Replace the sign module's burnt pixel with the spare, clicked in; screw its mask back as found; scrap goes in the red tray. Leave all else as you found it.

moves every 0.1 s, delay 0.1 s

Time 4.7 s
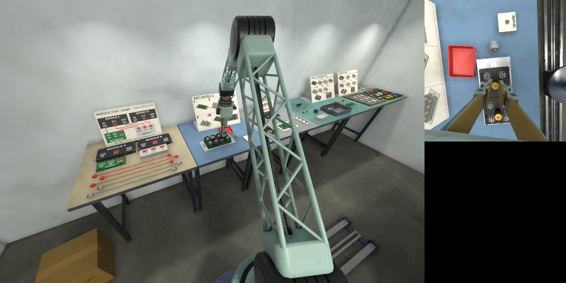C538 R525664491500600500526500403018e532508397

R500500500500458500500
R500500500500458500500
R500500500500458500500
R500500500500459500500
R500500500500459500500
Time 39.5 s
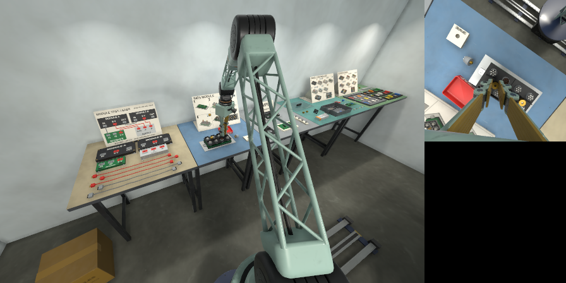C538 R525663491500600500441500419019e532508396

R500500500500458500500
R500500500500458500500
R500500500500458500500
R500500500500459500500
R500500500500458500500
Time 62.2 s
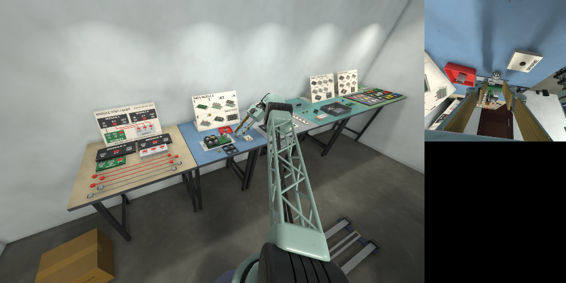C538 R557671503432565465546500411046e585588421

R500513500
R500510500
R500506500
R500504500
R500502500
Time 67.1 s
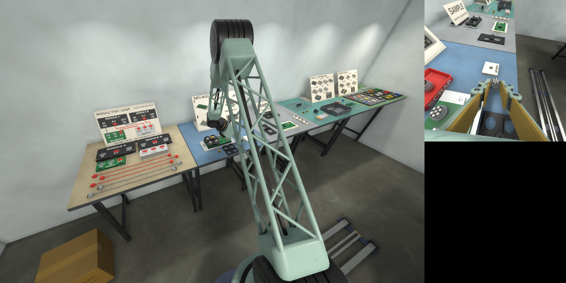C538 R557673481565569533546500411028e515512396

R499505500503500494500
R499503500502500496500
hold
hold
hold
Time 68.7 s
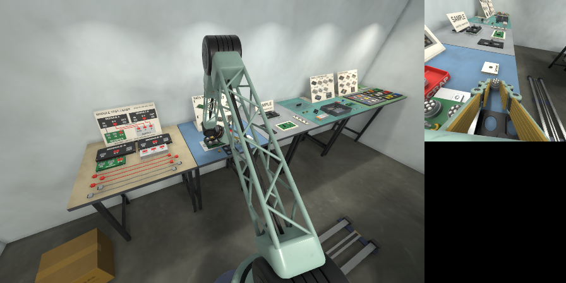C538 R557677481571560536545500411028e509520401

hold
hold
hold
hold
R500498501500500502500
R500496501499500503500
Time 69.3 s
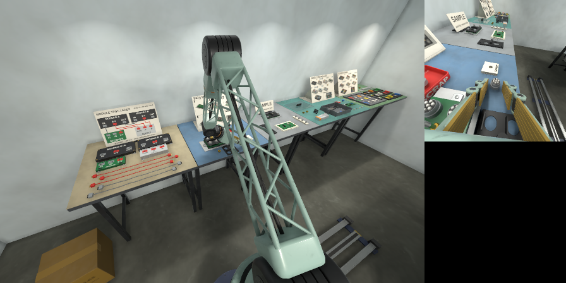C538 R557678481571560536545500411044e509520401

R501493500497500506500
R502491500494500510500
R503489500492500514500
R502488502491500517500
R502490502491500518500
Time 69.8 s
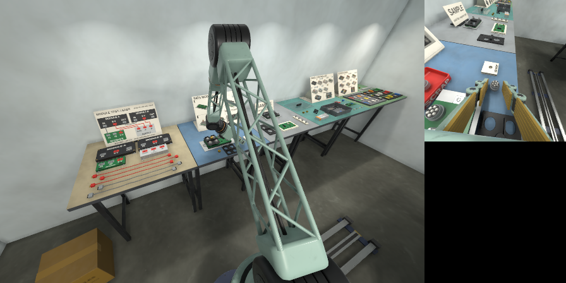C538 R558674481563571532545500411045e516512397

R502491501491500519500
R502492502491500518500
R503493502491500518500
R503495502492500517500
R504496502492500517500
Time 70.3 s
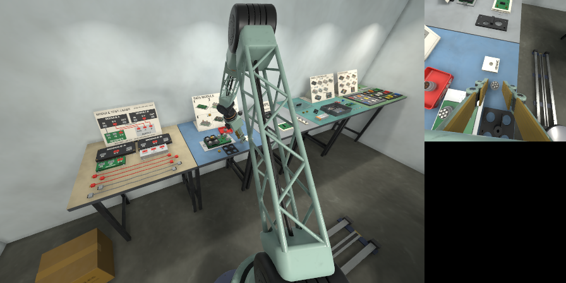C538 R559669482540590519545499411045e532502392

R503496502492500517500
R503497502492500517500
R503498501492500517500
R502499502493500516500
R502500501494500513500
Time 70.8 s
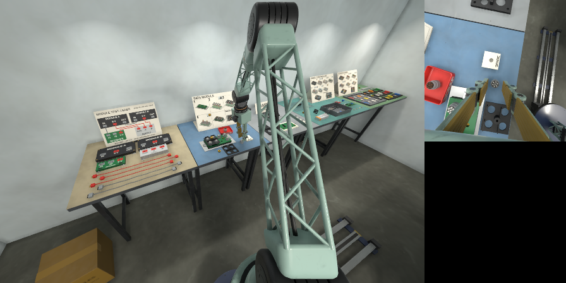C538 R560667483514599506545499411045e546502392

R500499500496499509500
R500500501498499506500
R500500500499500503500
hold
hold
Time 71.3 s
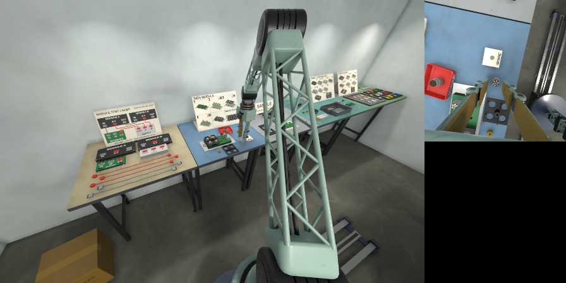C538 R561667483501600500546500411045e553505394

hold
R501506499
R501510499
R501512499
R500509500
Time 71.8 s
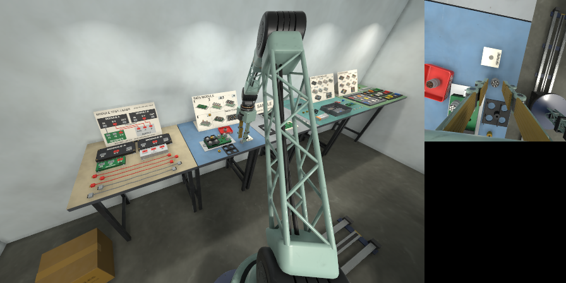C538 R561670483500600500545500411045e554506395

R500506500
R500504500
hold
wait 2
R500500500500500500460
R500500500500500500460
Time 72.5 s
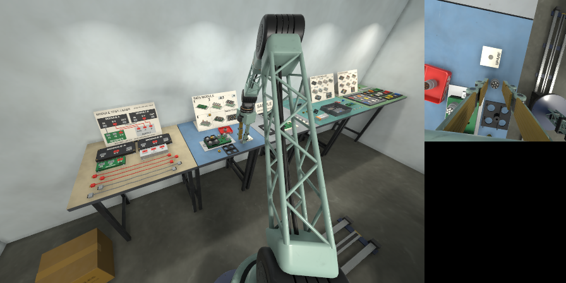C538 R561672482500600500545500411045e554507396

R500500500500500500460
R500500500500500500465
hold
hold
hold
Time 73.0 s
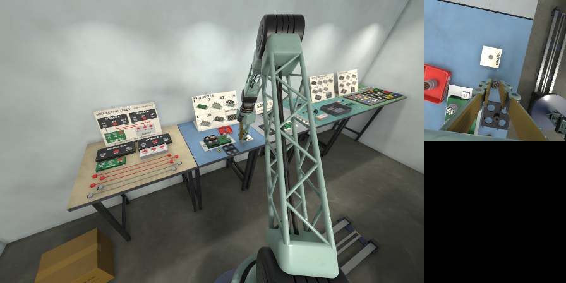C538 R561672482500600500545500411024e554508396

hold
R500496500
R500491500
R500483500500499500500
R499478500500495500500
R495471500500484500500
R489467500499472500500
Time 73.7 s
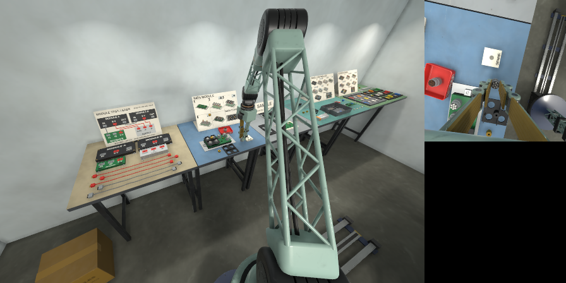C538 R561666483500600501548500412024e554504393

R479468500499466500500
R469476500499465500500
R462486500499465500500
R459493499499464500500
R458499499499464500500
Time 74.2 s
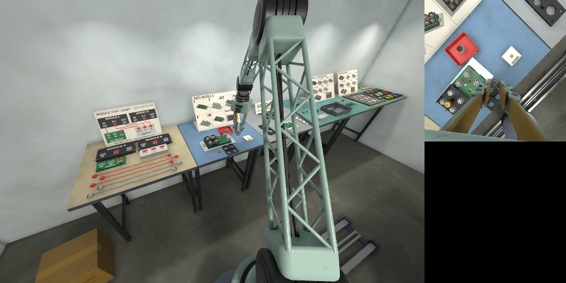C538 R549652483500600500588500453024e546497388

R458501499500465501500
R459505500500465501500
R461509500500465501500
R469516500500468501500
R479522499500473501500
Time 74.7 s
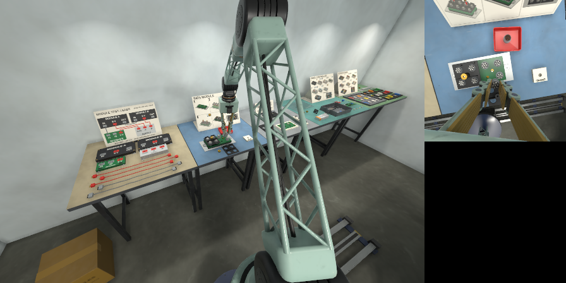C538 R528654483501600500599499516024e534498389

R490522500500484502500
R496518500
R500512500501500501500
R500507500
R500502499
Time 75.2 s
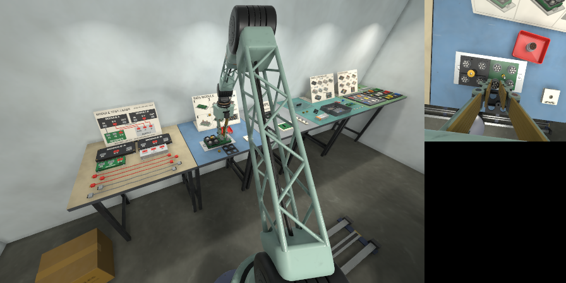C538 R522663482500600500591500541024e531503393

hold
hold
hold
R500504501
R500508500
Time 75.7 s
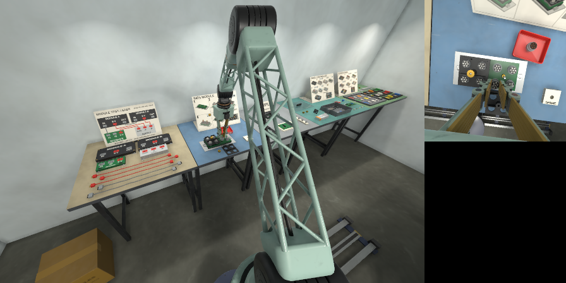C538 R522664482500600500591500541024e531503393

R500510500
R500508500
R500508500
R500509500
R500509500
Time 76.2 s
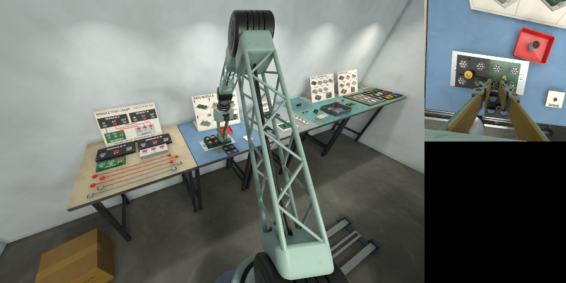C538 R522668482500600500591500541024e530505394

R500511500
R500512500
R500514500
hold
hold
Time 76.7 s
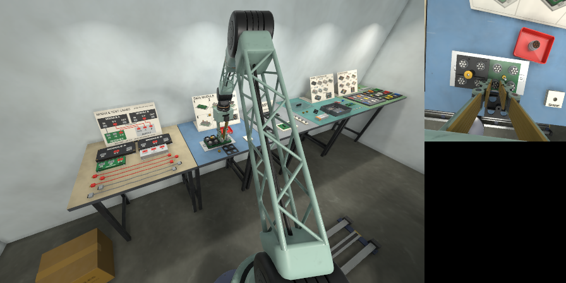C538 R522668483500600501591499541024e530506395

R500509500
R500504500
R500501500
R500499500
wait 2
R500499500499500501511
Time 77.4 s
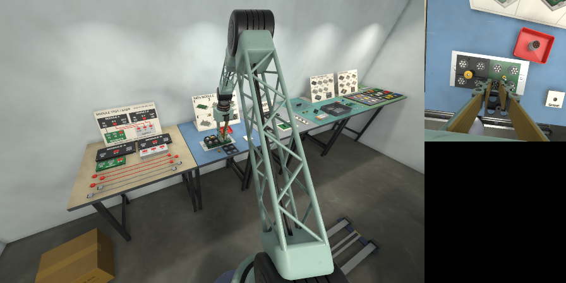C538 R522668482501600501591499541024e530505394

hold
hold
R500500500500500500500
R500497500
R500491500
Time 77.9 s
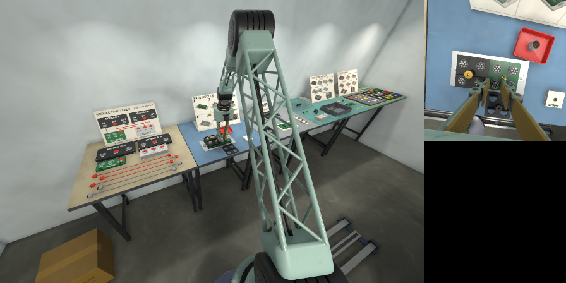C538 R522668482500600500591500541035e530505394

R501483498
R503477496
R510476488500500500540
R520482476500500500540
R527493466499500500540
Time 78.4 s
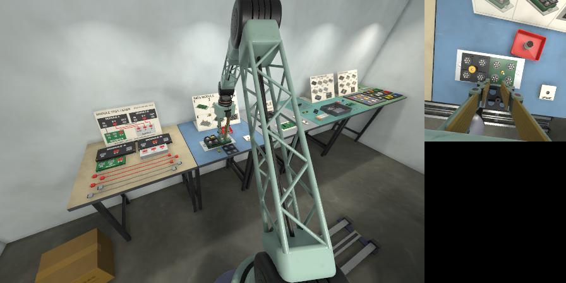C538 R524658479500600501591500541038e532499389

R530504462499500500540
R527516467499500500534
R520526476
R512528486
R505525494
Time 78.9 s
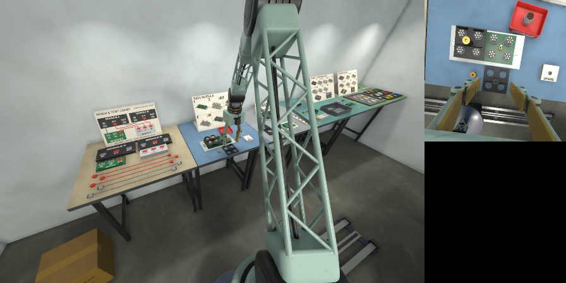C538 R537665463499600501591500541092e539491383

R502516498
R500511499
R500506499
hold
hold
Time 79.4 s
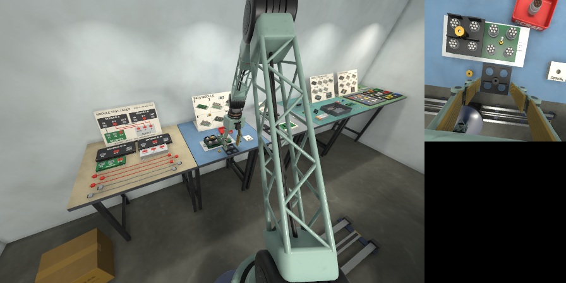C538 R538671462500600500591500541092e540496387

hold
R500506500
R500511500
R500513500
R500510500
R500507500
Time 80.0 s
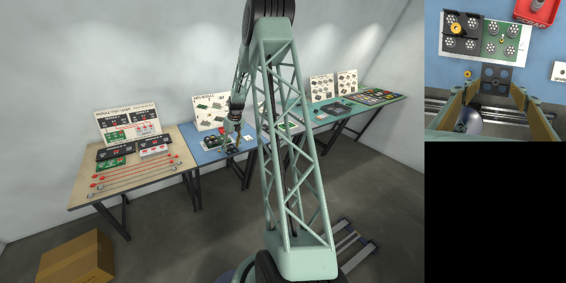C538 R538675462500600500591500541092e540498389

R500505500
hold
hold
R500500500500500500460
R500500500500500500460
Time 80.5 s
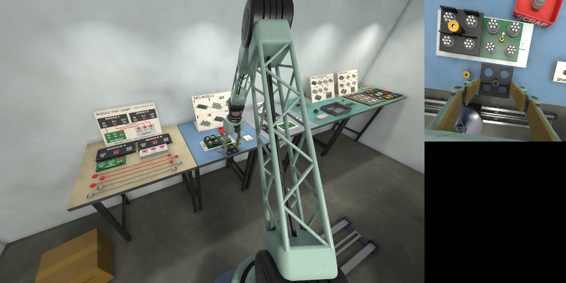C538 R538677462500600500591500541092e540499390

R500500500500500500460
R500500500500500500490
R500500500500500500490
R500500500500500500490
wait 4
R500495500
R500488500
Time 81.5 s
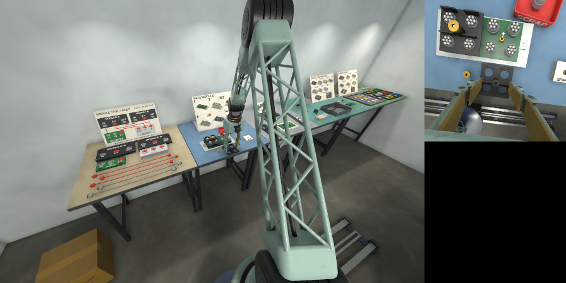C538 R538677462500600500591500541081e540499390

R500479500
R500472500
R499465503
R496461508
R491468520
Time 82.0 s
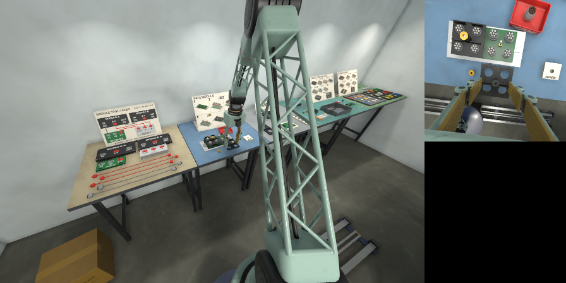C538 R538663463500600501591500541081e540492384

R485478531
R481490540
R480497542
R483502539
R486505532
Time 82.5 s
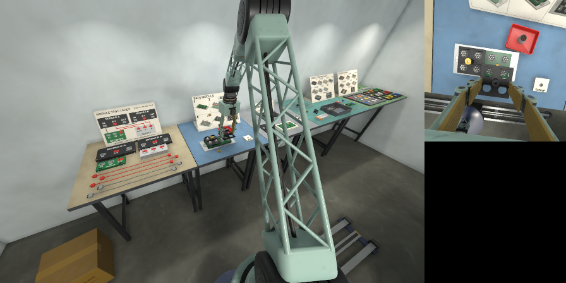C538 R530655480501600498591500541081e536496387

R489507522
R492508515
R496508508
R499506504
hold
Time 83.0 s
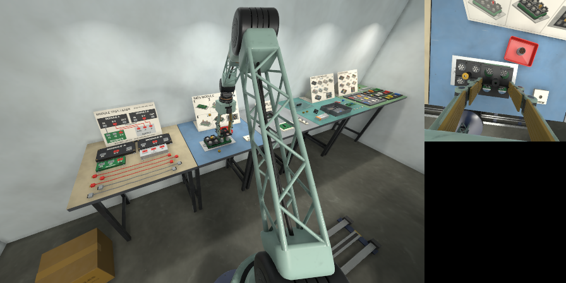C538 R526658489500600499591500541081e533504394

hold
R500500500
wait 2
R500502500
R500505500
R500507500
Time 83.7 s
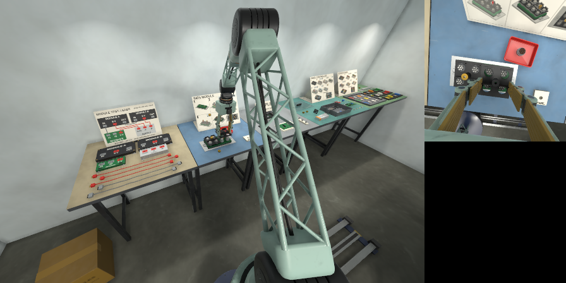C538 R526659489500600500591500541081e533504394

R500507500
R500507500
R500509500
R500510500
R500511500
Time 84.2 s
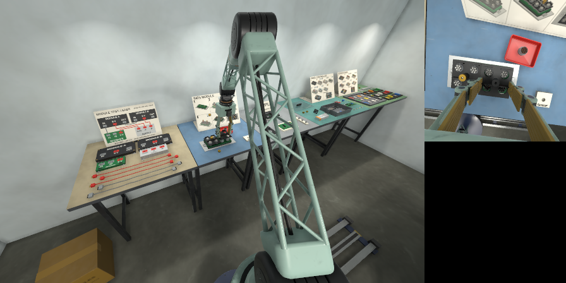C538 R526663489500600500591500541081e533506395

R500510500
R500509500
R500507500
R500506500
hold
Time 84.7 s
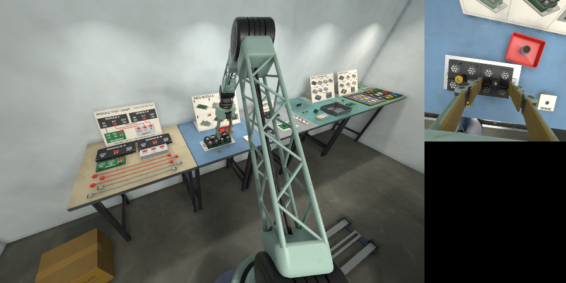C538 R526668489500600500591500541081e533509397

hold
R500501500500500500510
R500501500500500500506
hold
hold
R500500500
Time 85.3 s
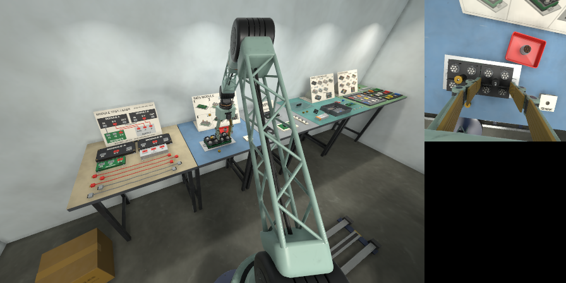C538 R526668489500600500591500541087e533509398

R500495500
R500489499500499500500
R499481498500496500500
R498477494500492500460
R495479483500484500460
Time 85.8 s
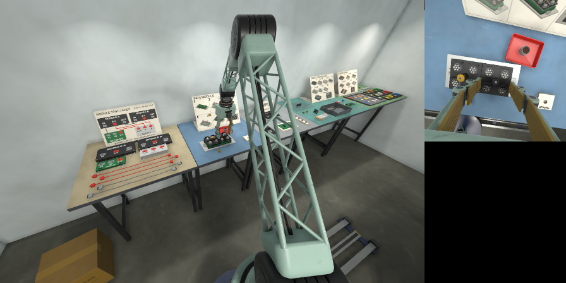C538 R526664488500600500590500543087e533507396

R491485470500477500460
R487492459500470500460
R485498454499467500500
R485507454499465499500
R487516458498466499500
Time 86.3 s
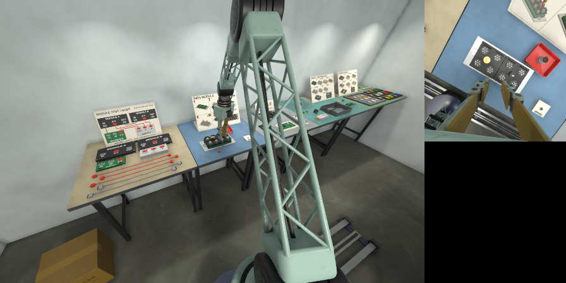C538 R520658473500600502563499577034e530494385

R490524467498470500500
R494527480498474500500
R497525490498481500500
R499519496498487500500
R500511499499493501500
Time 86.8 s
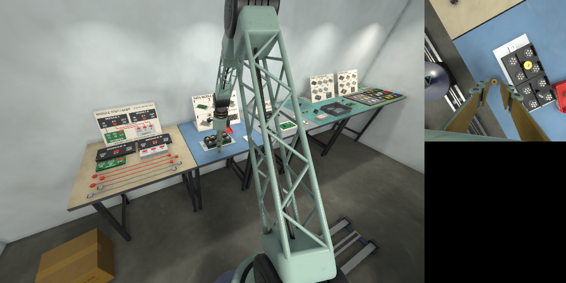C538 R516669458501600501517499599034e526493383

R500508500
hold
hold
hold
hold
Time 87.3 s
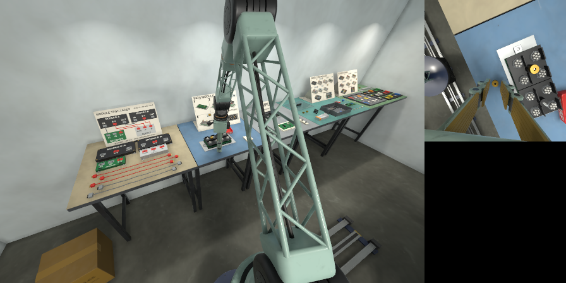C538 R516673458500600500511500599034e526495386

R500506500
R500511500
R500513501
R500510500
R500506500
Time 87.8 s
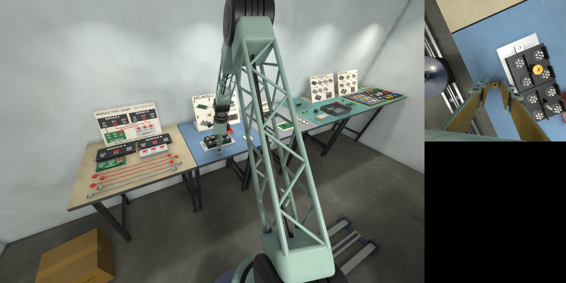C538 R516676458500600500511500599034e526497387

R500504500
hold
R500501500500500500466
hold
hold
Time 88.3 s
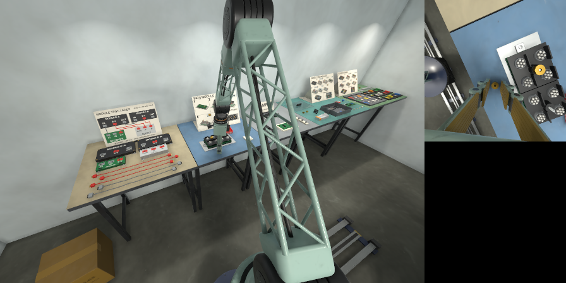C538 R516678458500600500511500599034e526499388

hold
hold
hold
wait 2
R500494500
R500487500
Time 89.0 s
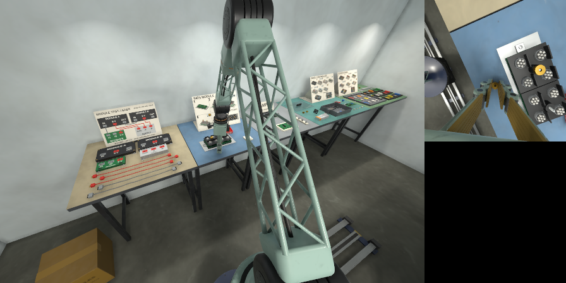C538 R516678458500600500511500599019e526499388

R500476500500499500500
R501469501500496500500
R502463507499490500500
R504462517499485500500
R507471529499482499500
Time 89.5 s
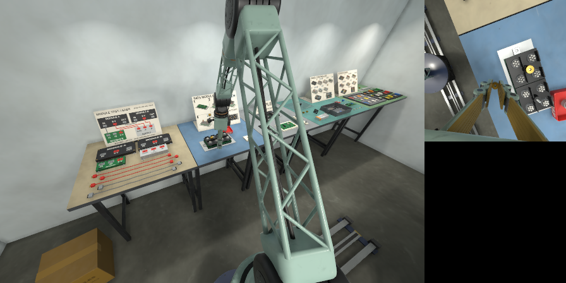C538 R516665459500600501504499600019e527491382

R510481538499481499500
R511492544500481500500
R512498545501482500500
R512503542502483500500
R510505538502485500500
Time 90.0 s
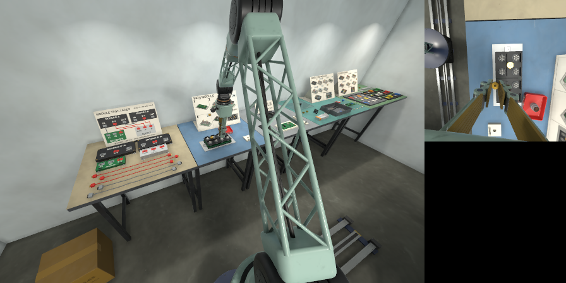C538 R521655477500600498471502596019e530497388

R507507528502488500500
R504507519502492500500
R503507510502496500500
R502506504
R501504502501499500500
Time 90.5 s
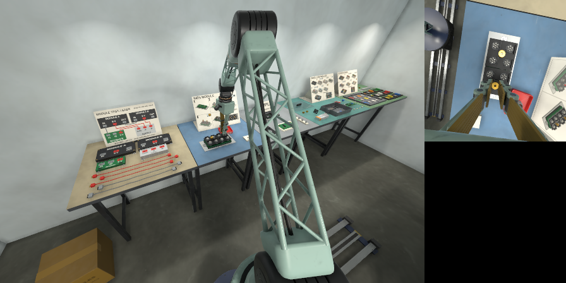C538 R525658490500600499454501589019e533506395

hold
hold
hold
R499502499
R499504499
R499506500
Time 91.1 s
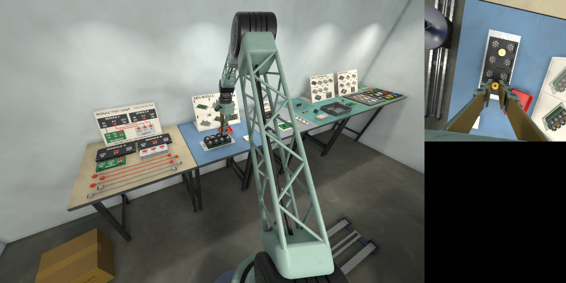C538 R525660491500600500453500588019e533506395

R500506500
R500505500
R500505500
R500505500
R500505500
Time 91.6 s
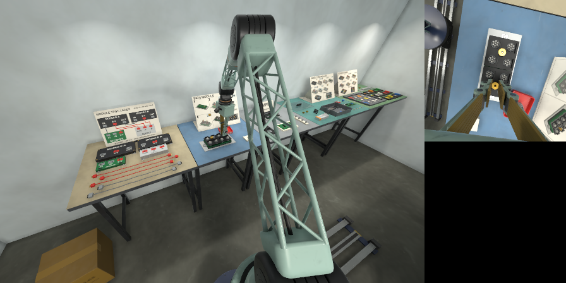C538 R525663491500600500453500588019e532508396

hold
hold
R500502500500517500500
R500502500501534500500
R500502500500542500500
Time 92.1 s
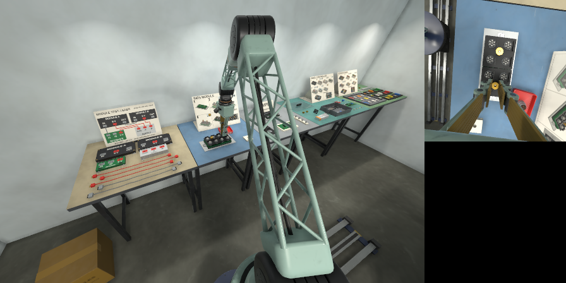C538 R525663491500600500468500595018e532508397

R500502500500542500500
R500502500500542500500
R500502500500542500500
R500502500500542500500
R500502500500541500500
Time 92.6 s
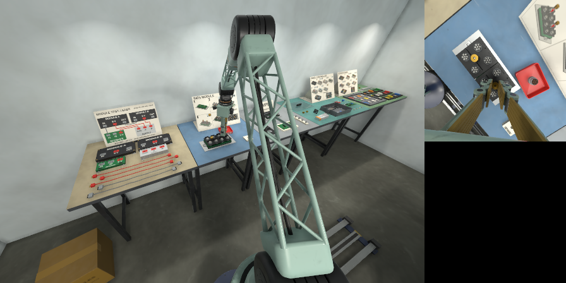C538 R525663491500600500542500591018e532508396

R500502500500542500500
R500502500500542500500
R500502500500542500500
R500502500500542500500
R500502500500542500500
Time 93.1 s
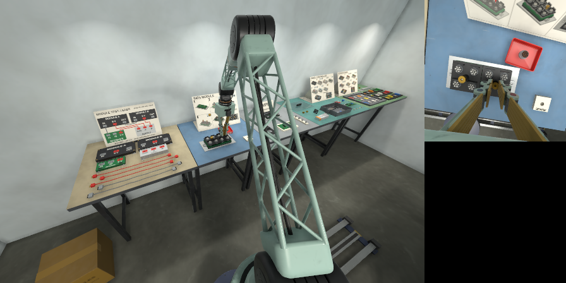C538 R525663491500600500593500538018e532508396

R500502500500542500500
R500502500500542500500
R500502500500542500500
R500502500500542500500
R500502500500542500500
